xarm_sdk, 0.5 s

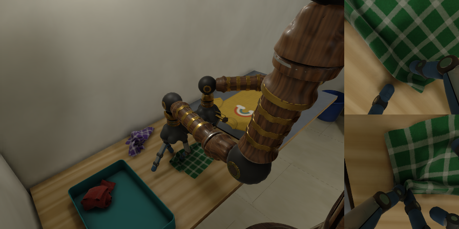R 578 -33 26, 0 0 -100, 68 73 0, 0, tips 0 -5 181, 115 0 177, 2 11 184, -115 0 177. L 579 169 26, 0 0 -100, -99 -14 0, 46, tips 0 33 179, 146 0 158, 0 -33 179, -146 0 157. Base. Camera -43 625 778, 67 -48 -57, -63 -78 -8
right.set_servo_cartesian([578.5, -33.0, 26.4, -179.8, 0.1, 136.9])
right.set_gripper_position(0)
right.move_thumb(0.0, -4.8, 181.1)
right.move_index(115.0, 0.0, 177.1)
right.move_middle(2.4, 11.1, 183.7)
right.move_ring(-115.3, 0.0, 177.1)
left.set_servo_cartesian([579.5, 169.5, 26.1, -179.8, -0.1, -81.9])
left.set_gripper_position(199)
left.move_thumb(0.0, 32.6, 178.7)
left.move_index(145.6, 0.0, 157.8)
left.move_middle(-0.1, -32.7, 179.0)
left.move_ring(-145.9, 0.0, 157.4)
base.move(0.0, 0.0, 0.0)

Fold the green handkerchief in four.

right.set_gripper_position(2)
right.move_thumb(0.0, 32.0, 154.7)
right.move_middle(0.3, -42.6, 139.8)
right.move_ring(-115.8, 0.0, 177.3)
left.set_servo_cartesian([580.7, 173.7, 36.9, -179.8, -0.2, -81.9])
left.set_gripper_position(196)
left.move_thumb(0.0, 33.2, 178.5)
left.move_index(146.3, 0.0, 157.9)
left.move_middle(0.2, -32.4, 178.4)
left.move_ring(-145.8, 0.0, 157.6)
base.move(0.1, -0.2, 0.0)
